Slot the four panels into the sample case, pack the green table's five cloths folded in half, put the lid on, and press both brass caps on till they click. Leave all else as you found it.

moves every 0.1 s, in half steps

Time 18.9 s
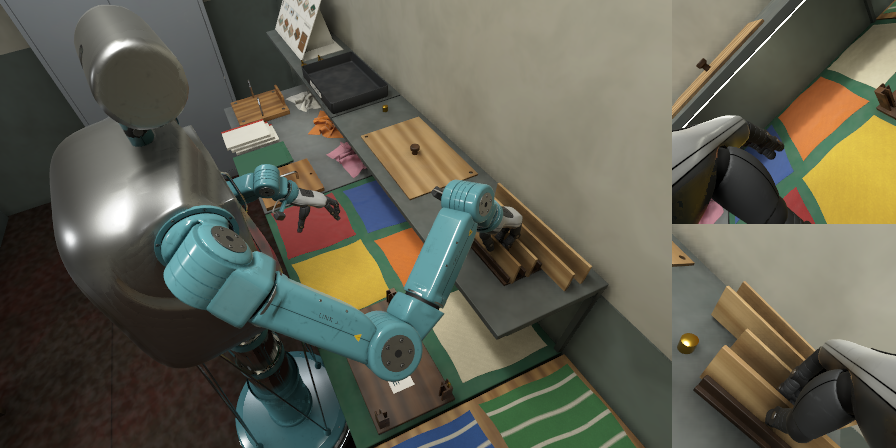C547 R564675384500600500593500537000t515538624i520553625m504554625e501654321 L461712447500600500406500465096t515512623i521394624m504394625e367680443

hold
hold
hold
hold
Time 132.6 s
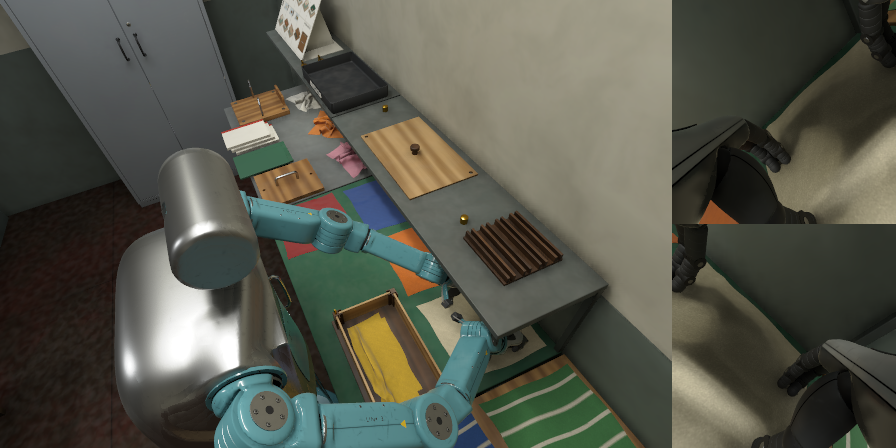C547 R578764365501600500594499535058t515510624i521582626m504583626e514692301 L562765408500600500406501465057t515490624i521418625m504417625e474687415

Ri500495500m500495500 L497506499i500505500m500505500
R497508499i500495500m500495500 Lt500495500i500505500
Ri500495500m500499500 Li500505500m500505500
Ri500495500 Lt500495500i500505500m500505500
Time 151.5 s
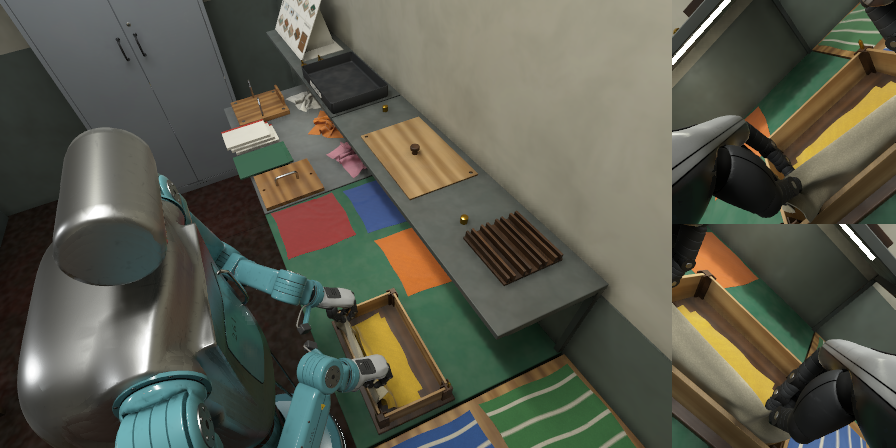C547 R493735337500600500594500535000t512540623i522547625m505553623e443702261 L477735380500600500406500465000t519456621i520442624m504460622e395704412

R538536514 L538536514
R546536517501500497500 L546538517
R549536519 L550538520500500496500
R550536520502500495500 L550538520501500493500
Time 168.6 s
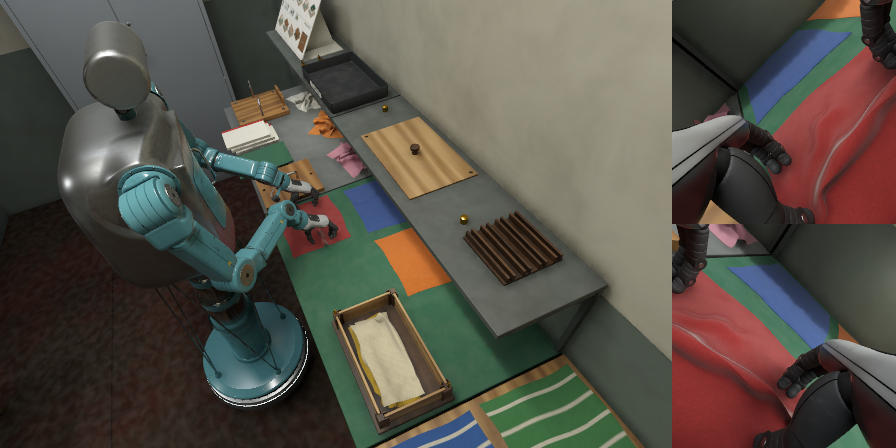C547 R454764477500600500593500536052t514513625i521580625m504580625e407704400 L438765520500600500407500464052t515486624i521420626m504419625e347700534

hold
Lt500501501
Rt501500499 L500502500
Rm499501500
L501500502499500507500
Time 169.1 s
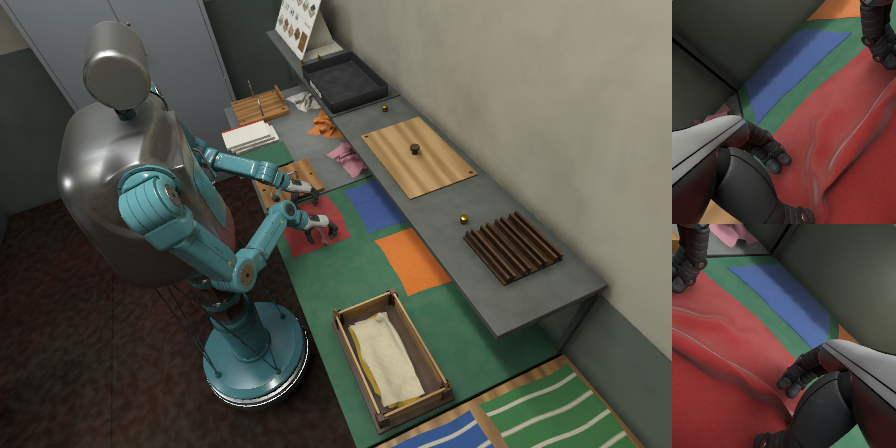C547 R454764477500600500593500536052t515513624i521580625m504580625e407704400 L438764520499600500407499464052t515486625i521420626m504419625e347700534

L503500501496500512500
Rt501501500 L503500501495500513500
L505500502494500511500
L510502504497500508500
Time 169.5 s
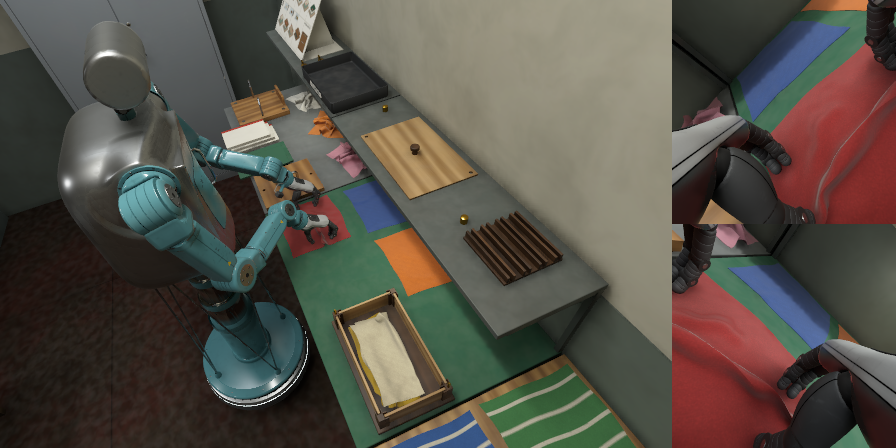C547 R454764478500600500593499536052t515513624i521580625m504580625e407704400 L439764520491600496407490465051t515487625i521421625m504420625e351700535

Rt502501501m500501501 L513502505m500500501
L518502508t500500499
L521502509i500496500
L521502509
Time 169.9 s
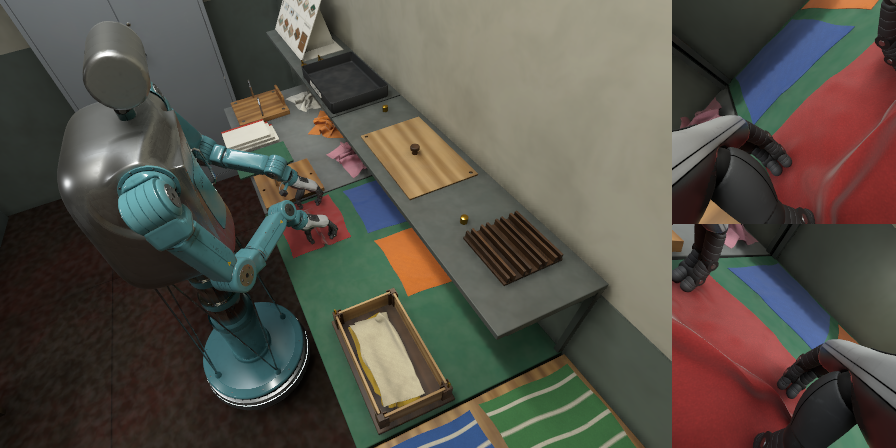C547 R454764477500600500593499536052t515513625i521580625m504580625e407704400 L442764521490599496407489465050t515487624i521422625m504422625e355700535

L519502509i500495500m500497501
L514502507m500496501
Rm500501500 L511502506
Li500496500m499495500
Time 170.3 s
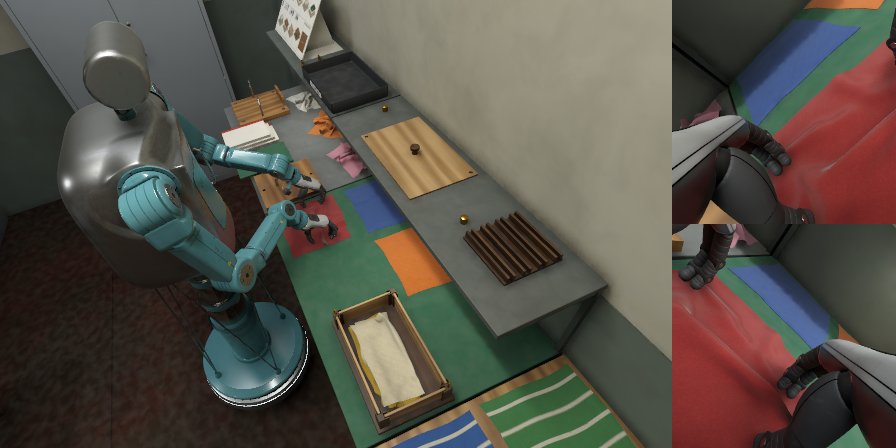C547 R454764477500600500593499536052t515513625i521580625m504580625e407704400 L445764522490599496407489465051t515487624i521420625m504422625e357699535

hold
Lm499495500
Lm500496501
hold
L501500502t500504500i500493500m500492501
L501496502501500497500
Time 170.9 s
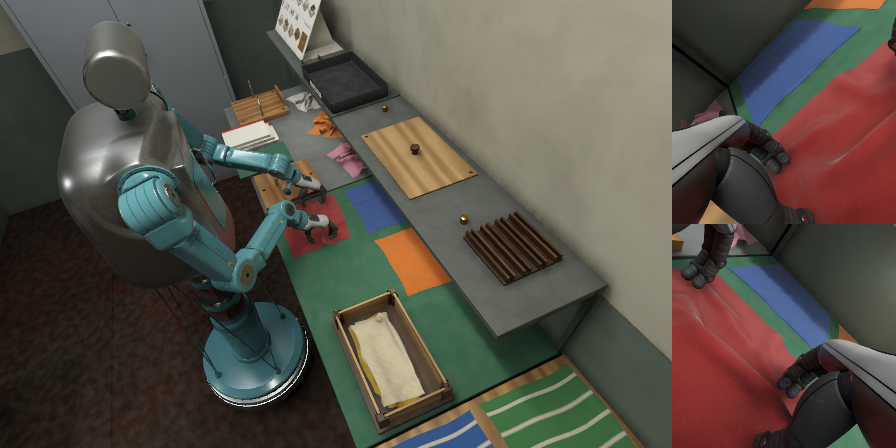C547 R454764477500600500593500536052t515513625i521580625m504580625e407704400 L445764522490599496407489465055t515487624i521417625m504418625e358699535

L498490501502500495500m500492500
Rt502501500 L490488498503500492500i500501500m500498500
Rm500502500 L484492494503500492500i500503500m500503499
L479498491503500492500
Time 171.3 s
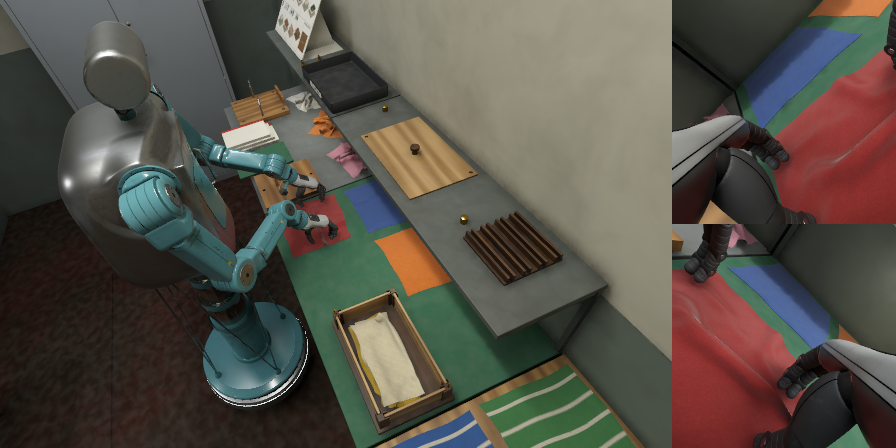C547 R454764477500600500593500536052t515513625i521580625m504580625e407704400 L443762522495600498407495464063t515491624i521414625m504412626e354700535

L479502491503500492500m500503500
L482506492501500493500
L487510495502500495500
L495512498
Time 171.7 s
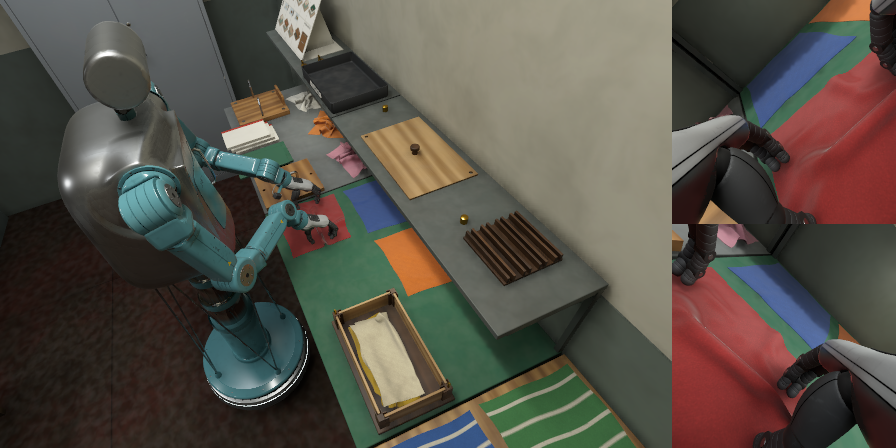C547 R454764477500600500593500536052t515513624i521580625m504581625e407704400 L440763520500600500407500464061t515491624i521415625m504415625e348700534

Rm500500501 L499512498500500500500
L500510500
L500508500
hold
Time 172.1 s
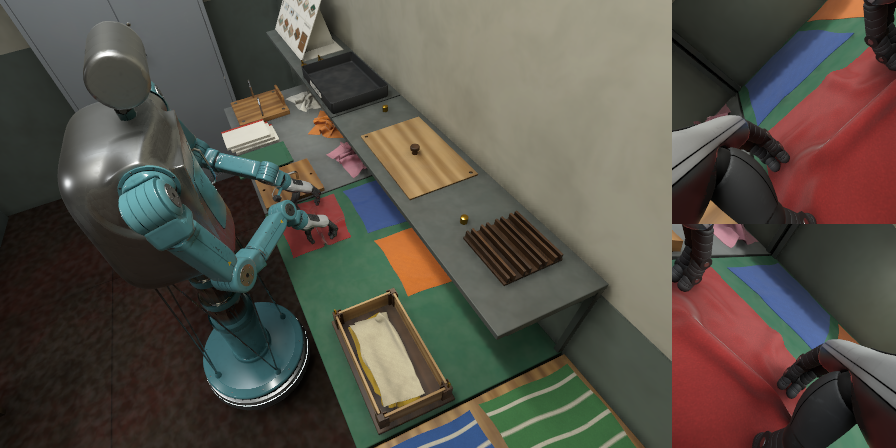C547 R454764477500600500593500536052t515513625i521580625m504580626e407704400 L439765520501600500407501464060t515491624i521415625m504415625e348701534

hold
Lt502487500i500511500m500510500
Rt502501499 Lt502483501i501510501m500510501
Li501510501
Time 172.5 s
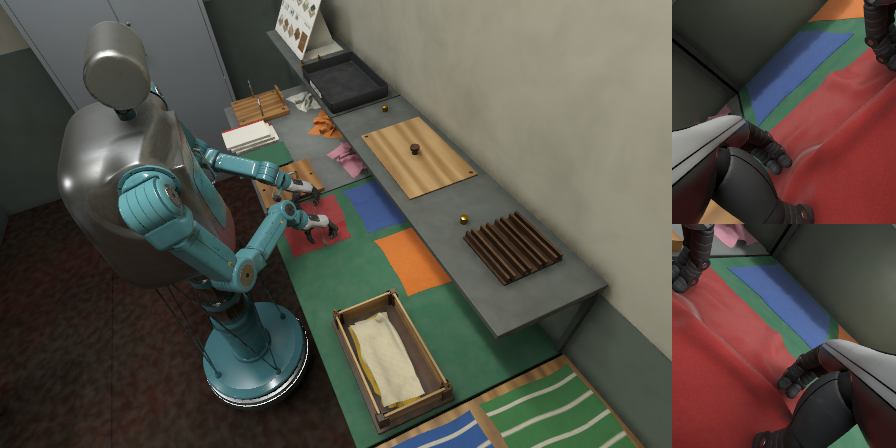C547 R454764477501600500593499536052t516514624i521580625m504580626e407704400 L440764520501600500407501464044t516481625i521424626m504421626e348701533

Rm500501500 Li500509500m500510500
Rt499500500 Li500508499m500511499
Rt498499501 Lt501496499
hold
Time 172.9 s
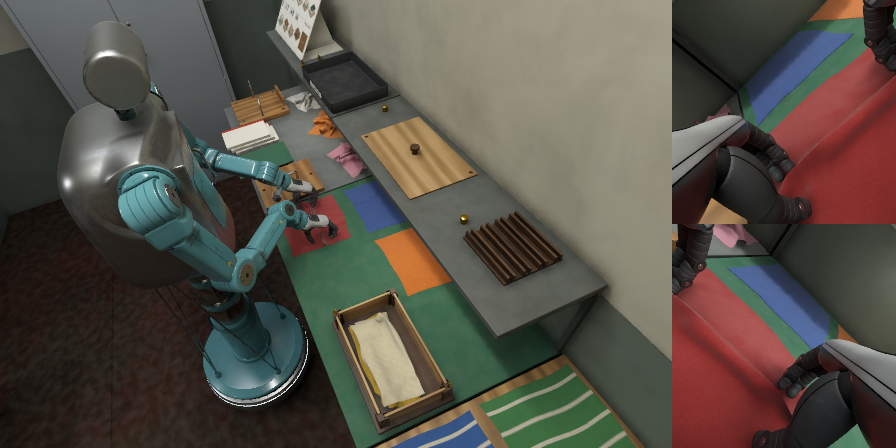C547 R454764478501600501593499536051t517514624i521580625m504581625e407704400 L439764520500600500407500464030t516477625i521432625m504432626e348701534

L501506502
hold
Rt498498500
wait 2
Rt500513500i501491500m500491500
hold
Ri500491500m500490500
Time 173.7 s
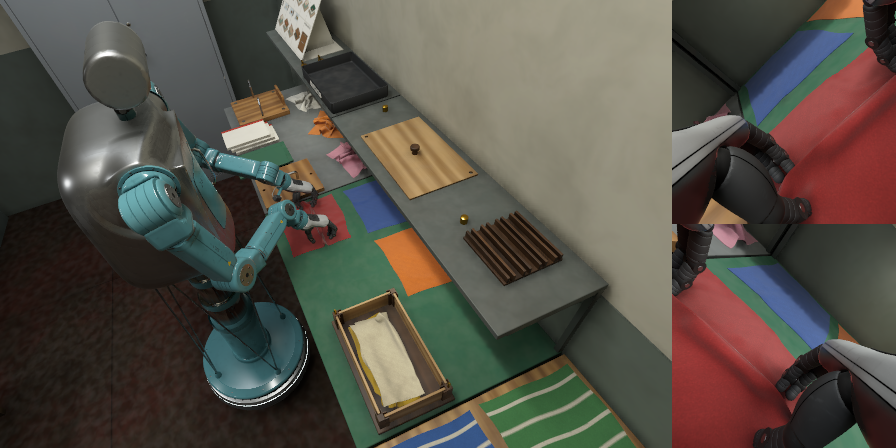C547 R454764478500600501593500536042t516518625i522574625m504575626e407704400 L439764520500600500407500464030t516477625i522433625m504432625e348701534

Ri500493500m500492499
Rm500495500
Ri500497500
hold
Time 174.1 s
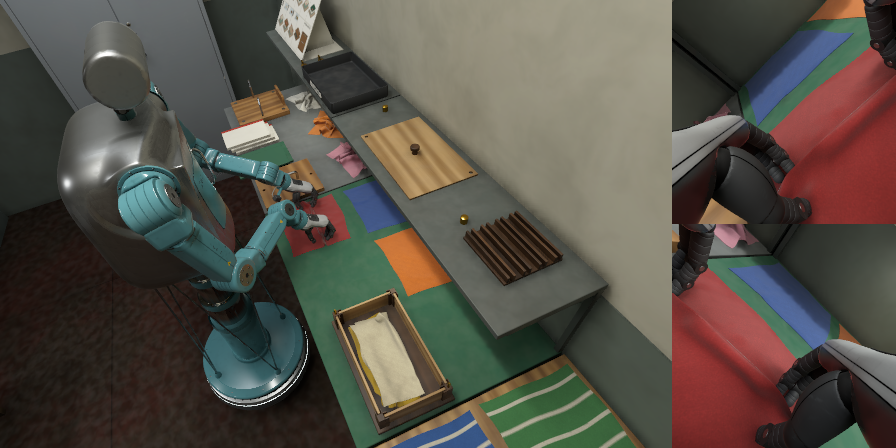C547 R454764478500600500593500536031t516521625i521567625m504568625e407704400 L439764520500600500407500464030t516477625i522433625m504432625e348701534

hold
R506504498499500498500
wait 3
Lt501488500i500507500m500508500
Lt501486500i500508500m500511498
Lt502485499i500509499m500511497
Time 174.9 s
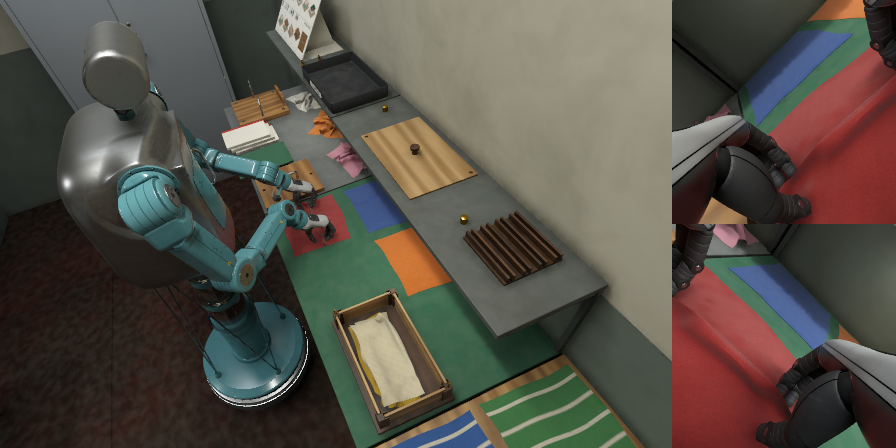C547 R454764477500600500593500536030t516522625i521567625m504567625e407704400 L439764520500600500407500464021t516475626i522439625m504440625e348701534

Lt503482498i499510498m501512496
Lt503483497i499511497m501510496
Li499510497
hold
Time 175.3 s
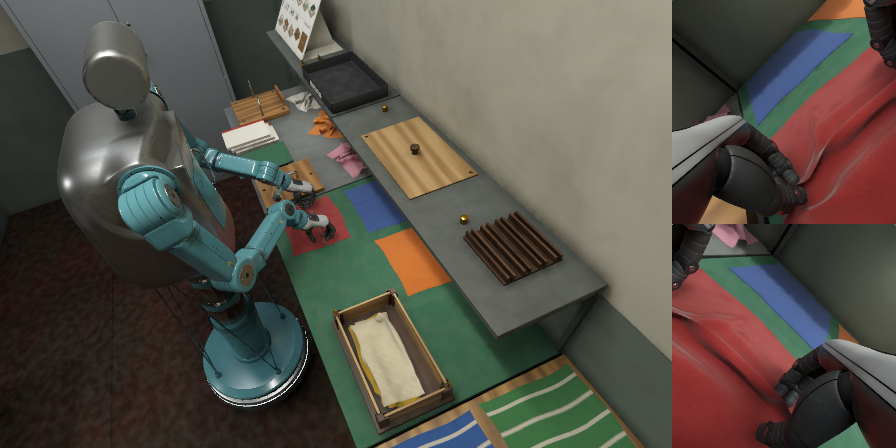C547 R454764477500600500593500536030t516522625i521567625m504567625e407704400 L439764520500600500407500464000t518465625i521450622m505451620e348701534

hold
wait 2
Rt501514499i500493500m500492500
Rt501515499i500491499m500489497
Rt501516499i500491499m500489497
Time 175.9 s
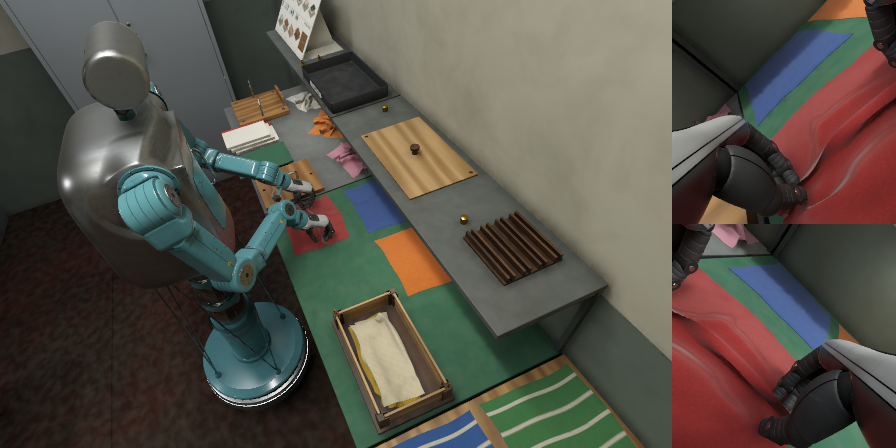C547 R454764477500600500593500536016t516529625i521561625m504559624e407704400 L439764520500600500407500464000t518465625i521450622m505451620e348701534

Rt501516498i500490498m500488496
Ri499490498m501490497
Ri499490497
Rt501506498
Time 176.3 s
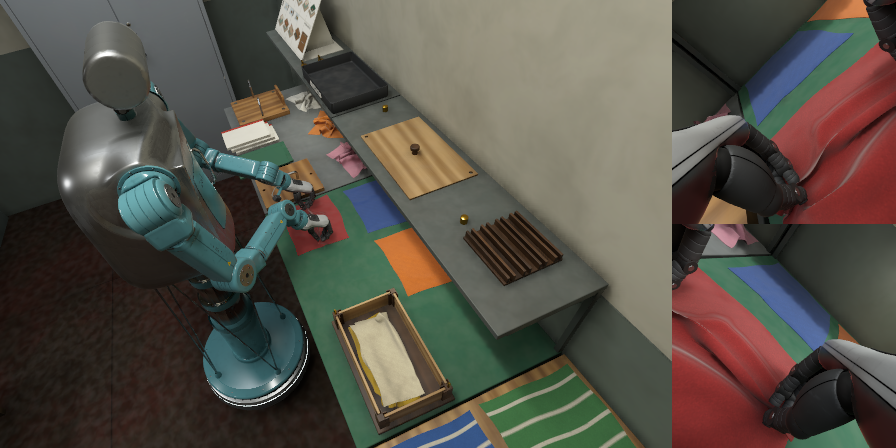C547 R454764477500600500593500536000t517536625i521552623m505549621e407704400 L439764520500600500407500464000t518465625i521450622m505451620e348701534

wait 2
R502502499 L501502502
R502498499 L501498502
R502492499 L501492502e502496510
R500488500 L501488502
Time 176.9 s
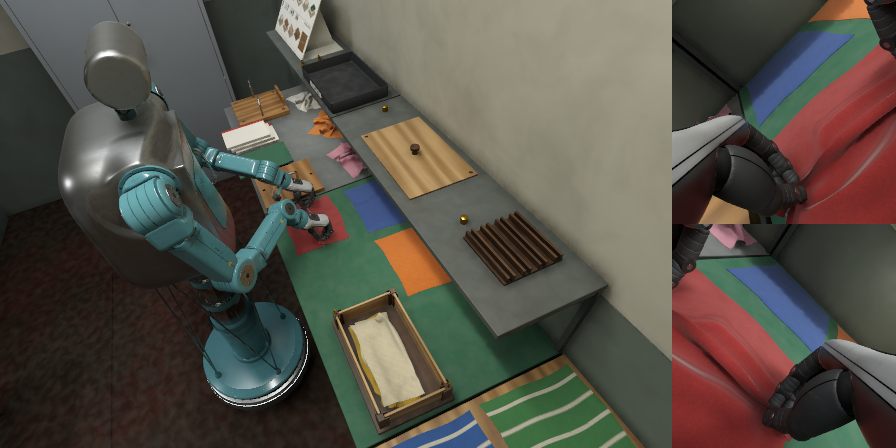C547 R455763477500600500593500536000t517537625i521551623m505549621e407704400 L439763520500600500407500464000t518464625i521450622m505451620e348700534

R500484500 L500484500
R500482500e509498496 L500482500
R500480500 L500480500
R500478500 L500476500
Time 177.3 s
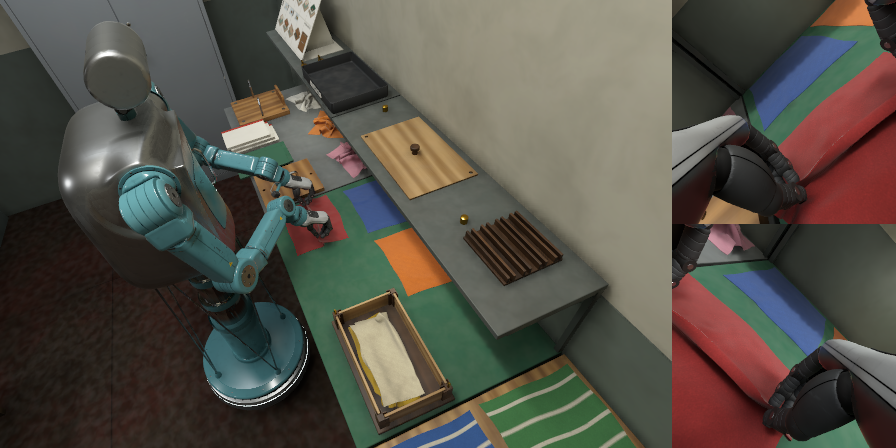C547 R455759477501600500593499536000t517537625i521551623m505549621e408704399 L439759520500600500407500464000t518464625i521450622m505451620e348700536

R501472502 L500472500
R503468501 L500470500
R502464499 L500464500
R502460499 L500460500
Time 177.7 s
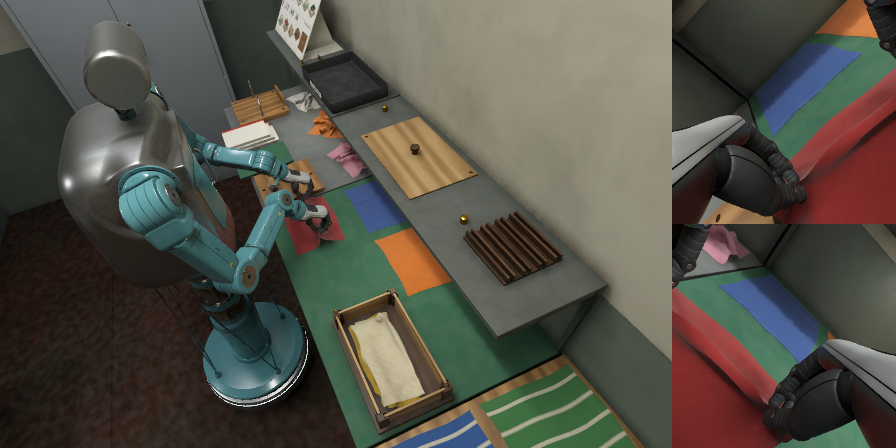C547 R455752477500600500593499536000t517537625i521551623m505549621e409704398 L439752520500600500407500464000t518464625i521450622m505451620e348699537

R501456502 L500456500
R503452501 L501452502
R505446502 L503446503502500499500
R509444505501500497500 L508444503501500497500
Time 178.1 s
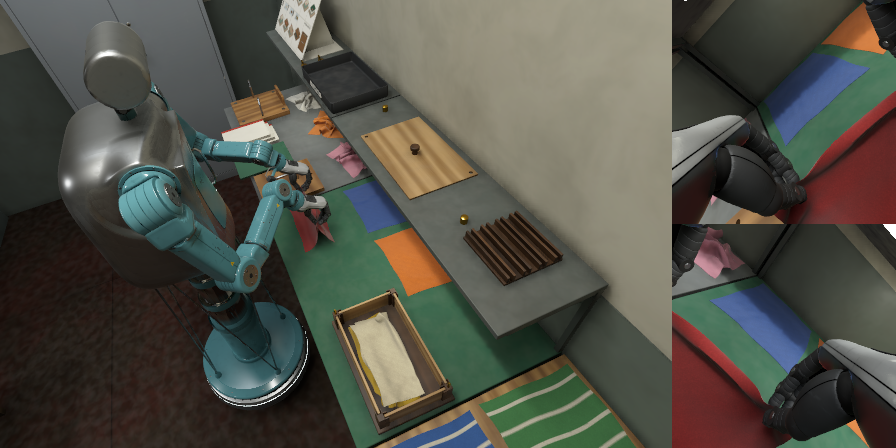C547 R456741478501600501593499536000t517537625i521551623m505549621e410703399 L440741520501600501407501464000t518464625i521450622m505451620e348698540

R511442506502500495500 L512442504500500496500
R515442505501500493500e521492509 L513442505502500495500
R516442506502500495500 L513442505502500495500
R515444505502500495500 L513444505502500495500e521490513
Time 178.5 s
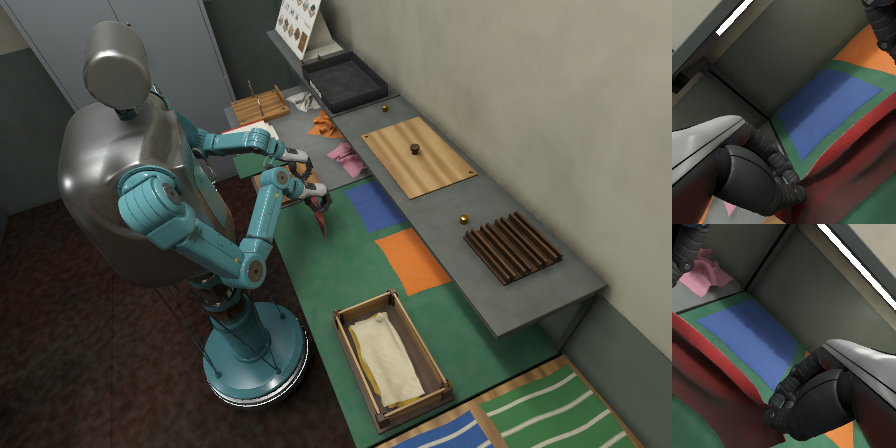C547 R459728479505600502593494536000t517537625i521551623m505549621e414702401 L443728522505600502407505464000t518464625i521450622m505451620e351697542

R513446505500500496500 L513448505502500495500e521490513
R513452505500500496500 L510452504502500495500
R511458506502500495500 L510456504
R508464503 L508464503501500497500
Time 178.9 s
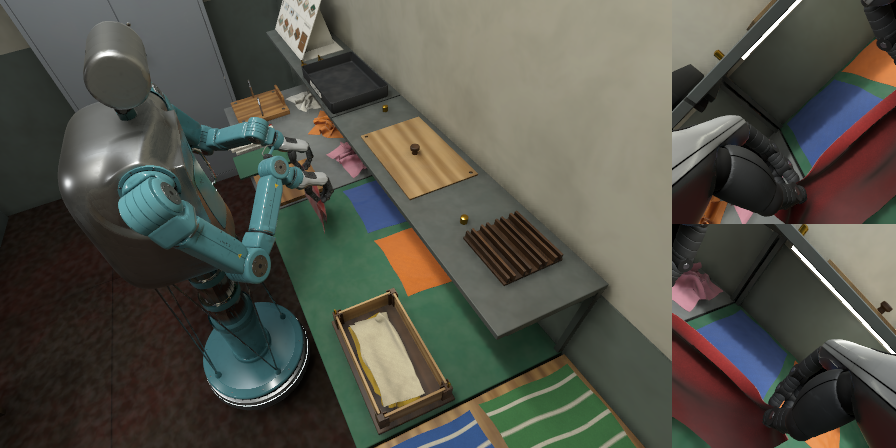C547 R461718480509600503593491536000t517537625i521551623m505549621e417700403 L445718523508600503407509464000t518464625i521450622m505451620e355695544

R507472501501500497500 L507472501501500497500
R505482502 L504482500
R503490501 L503490501502500499500
hold
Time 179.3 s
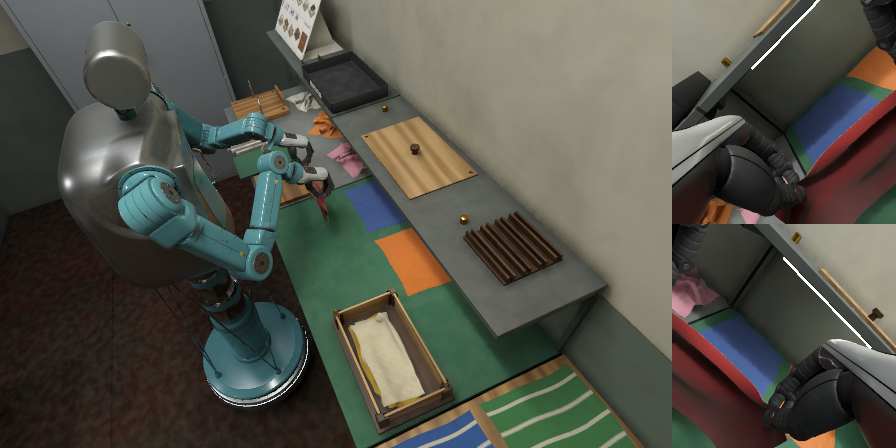C547 R462715480509599504593490536000t517537625i521551623m505549621e418700405 L446715523510599504407510465000t518464625i521450622m505451620e357694544

hold
hold
hold
hold
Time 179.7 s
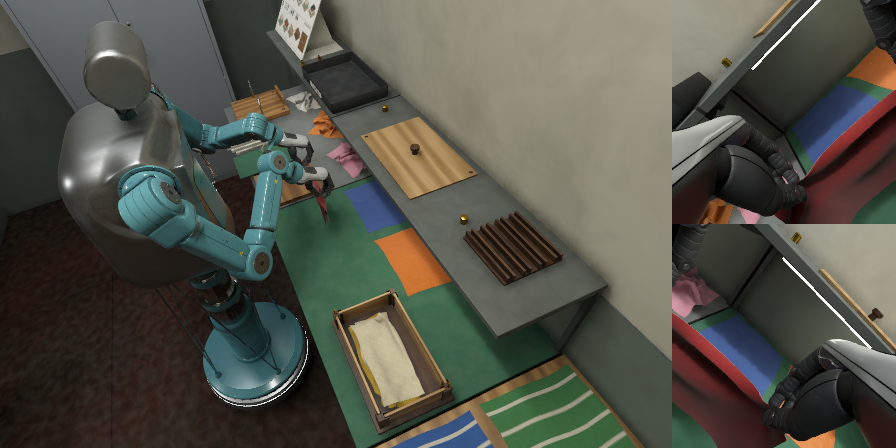C547 R462715480509599504593490536000t517537625i521551623m505549621e418700405 L446715523510599504407510465000t518464625i521450622m505451620e357694544

hold
B500496500
B500490500
B500482500
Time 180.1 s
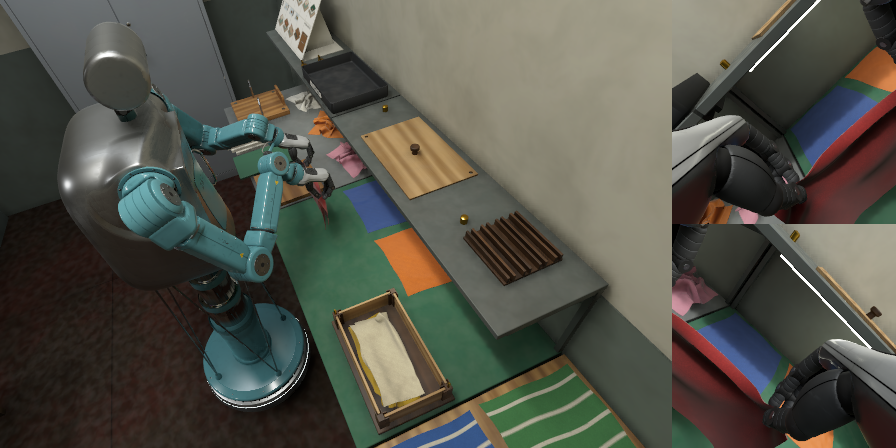C547 R463715478510599503593490536000t517537625i521551623m505549621e419700403 L447715520510599504407510465000t518464625i521450622m505451620e358694542

B500474499
B500467499
B500461499
B499455500
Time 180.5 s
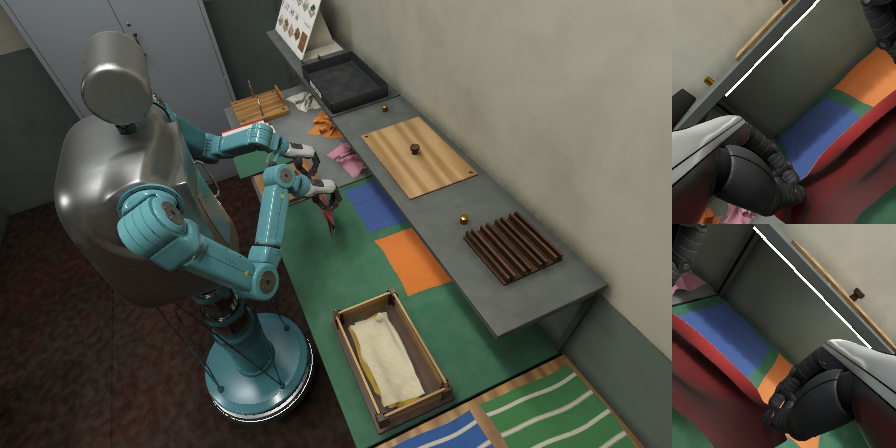C547 R469715463510599503593490535000t517537625i521551623m505549621e424700390 L453715505510599504407510465000t518464625i521450622m505451620e363694529

B499450499
B500445499
B500440499
B500436499
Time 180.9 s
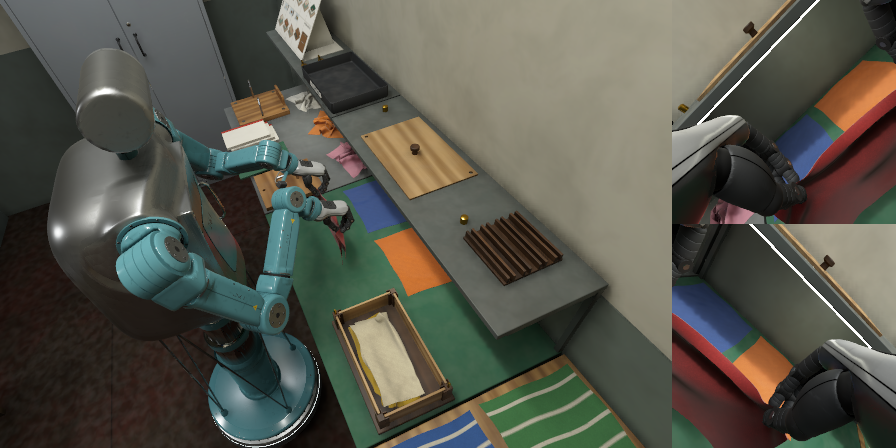C547 R478715438509599503593490535000t517537625i521551623m505549621e432700367 L462715481510599504407510465000t518464625i521450622m505451620e372694506

B500434499
B499433499
B499431499
B500431499
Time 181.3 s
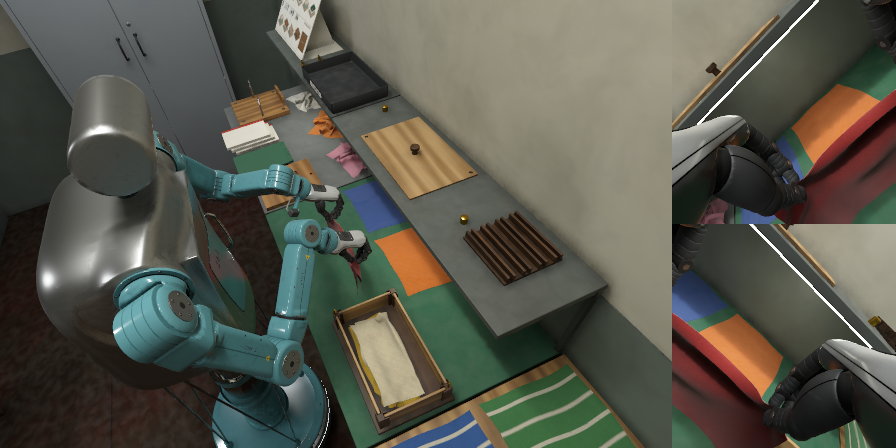C547 R489715409510599503593490535000t517537625i521551623m505549621e443700338 L473715452510599504407510465000t518464625i521450622m505451620e383694477

B500432498
B499433498
B499435499
B500439499
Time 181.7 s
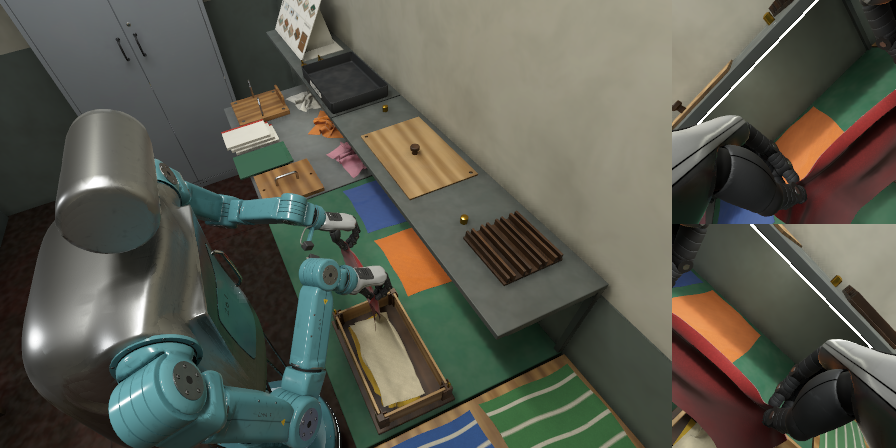C547 R499715380510599504593490534000t517537625i521551623m505549621e453700309 L483715423510599504407510466000t518464625i521450622m505451620e394694449

B500443499
B500447499
B500452499
L498500501 B500458499
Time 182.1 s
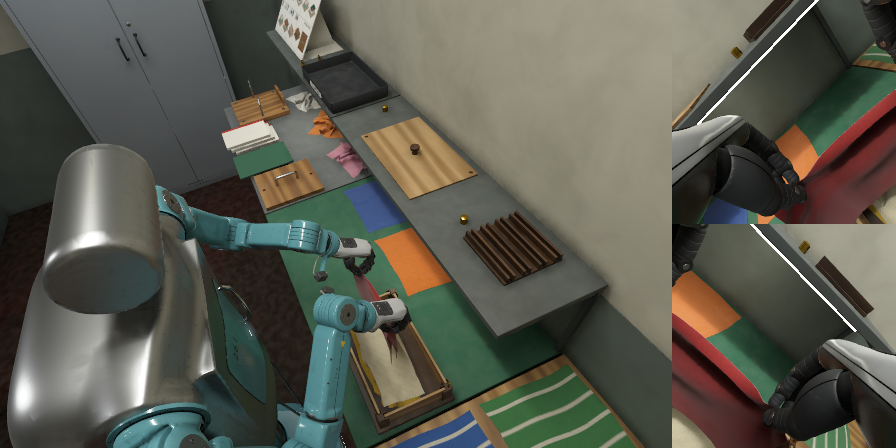C547 R507715358509599504593490534000t517537625i521551623m505549621e461700286 L492715401510599504406510466000t518464625i521450622m505451620e402694426

B499464500
B499471500
B500479500
B500486500
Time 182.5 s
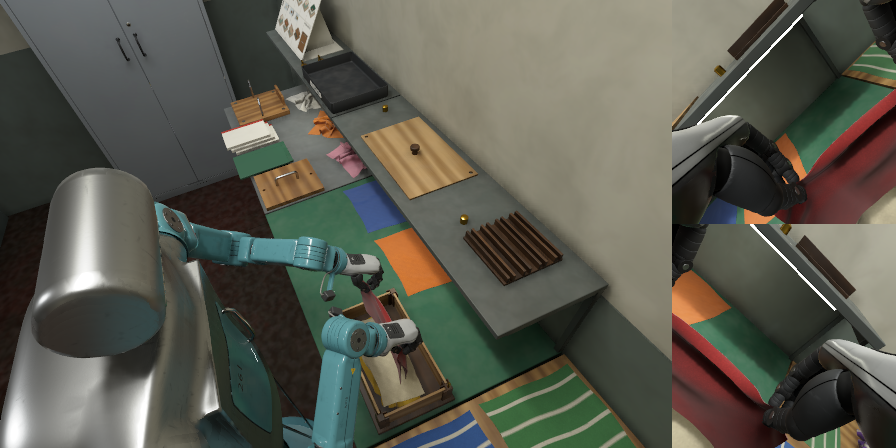C547 R511715347510599504593490534000t517537625i521551623m505549621e466700273 L495715390510599504406511466000t518464625i521450622m505451620e407694413

B500493500
hold
hold
hold
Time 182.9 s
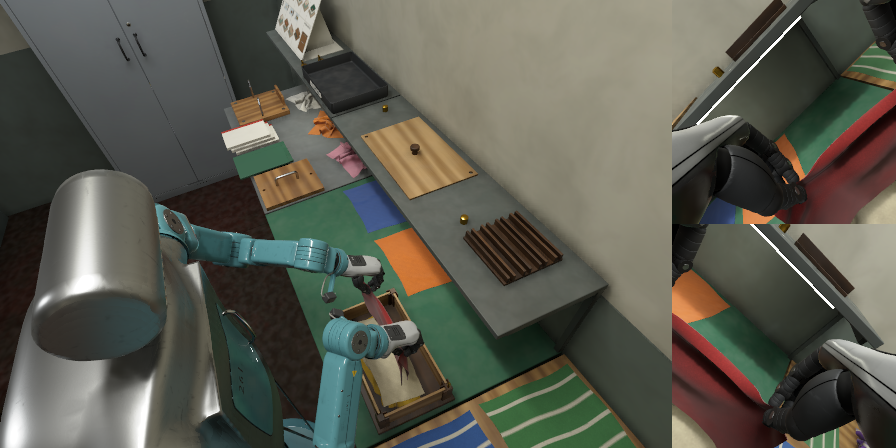C547 R511715347510599503593490534000t517537625i521551623m505549621e466700272 L496715389510599504406510466000t518464625i521450622m505451620e407694412

hold
hold
hold
hold
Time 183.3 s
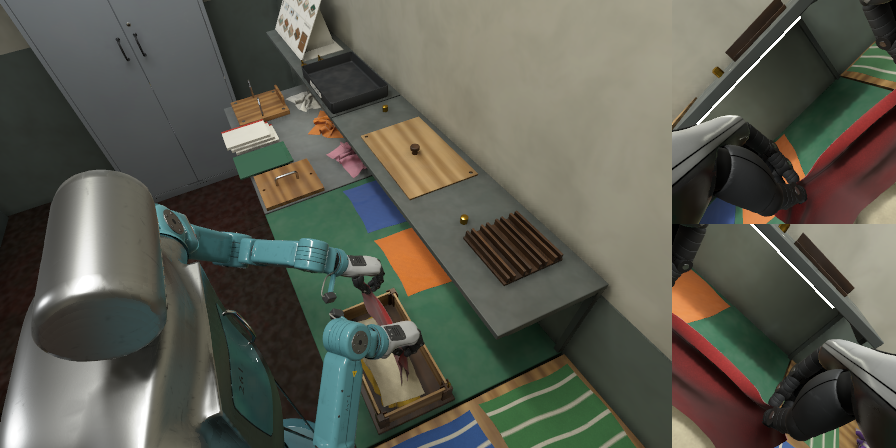C547 R511715346510599503593490534000t517537625i521551623m505549621e466700272 L496715389510599504406510466000t518464625i521450622m505451620e407694412

hold
hold
hold
hold
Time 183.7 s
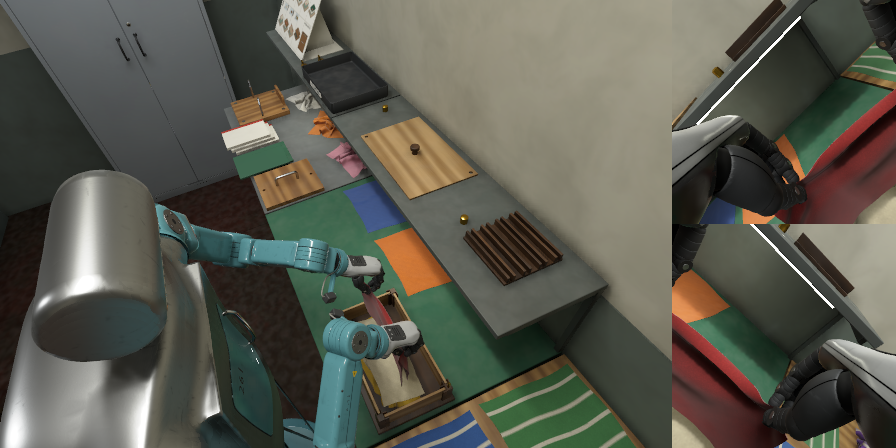C547 R511715346510599503593490534000t517537625i521551623m505549621e466700272 L496715389510599504406510466000t518464625i521450622m505451620e407694412

hold
hold
R508512499 L507512497
R518526497501498497500 L516526496501498497500
R529536497502498495500 L526536495502498495500
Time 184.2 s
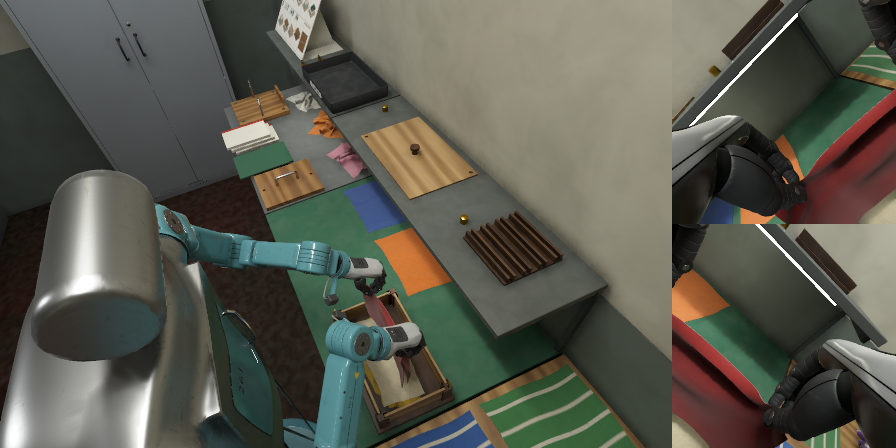C547 R513717346510599504593489535000t517537625i521551623m505549621e466700270 L497718389510599504407511466000t518464625i521450622m505451620e408695411

R537540500502498495500 L534538499502498495500
R544534507 L542534508
R549526514 L549526514
R553520519502500499500 L553520519499500498500
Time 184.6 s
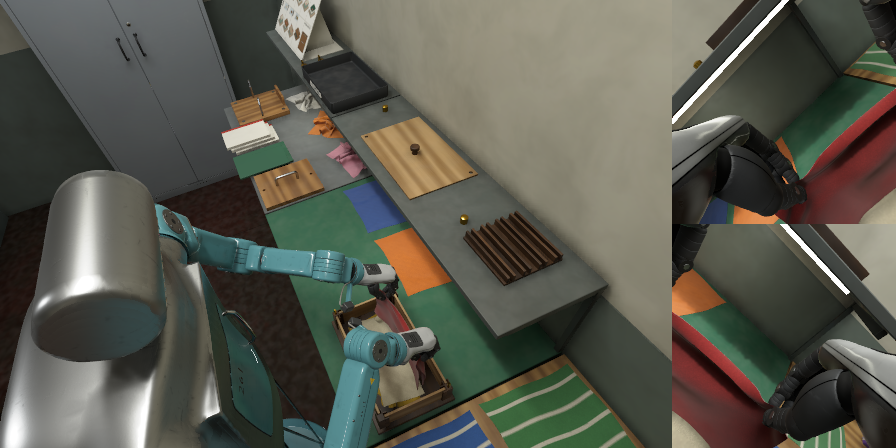C547 R522725347512599504593487535000t517537625i521551623m505549621e469699270 L506725390512599505407513465000t518464625i521450622m505451620e412696408

R552518520 L552516520
R541512515 L541512515
R531510511 L529510512
R515508505 L516508506
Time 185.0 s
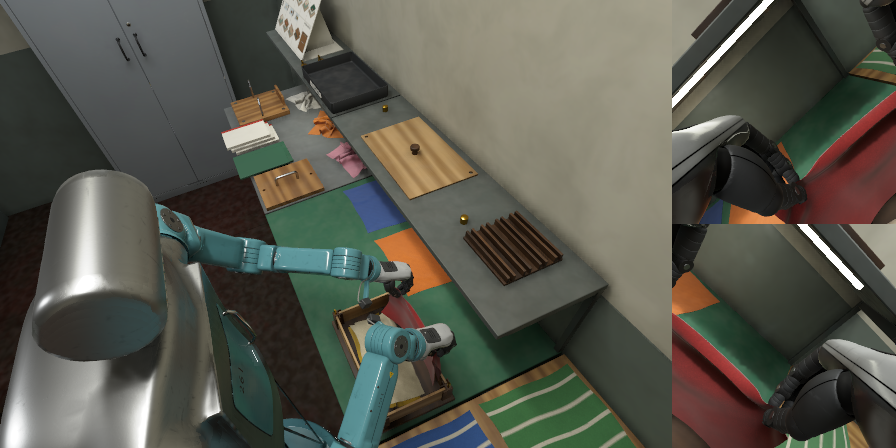C547 R532728351512599505593487535000t517537625i521551623m505549621e472696274 L515728393513599505407514465000t518464625i521450622m505451620e418695406

R505508502 L503510503
R497512499500500500500 L497514499500500500500
R493518499499500503500 L492518497499500503500
R487524495500500504500 L487522495498500505500
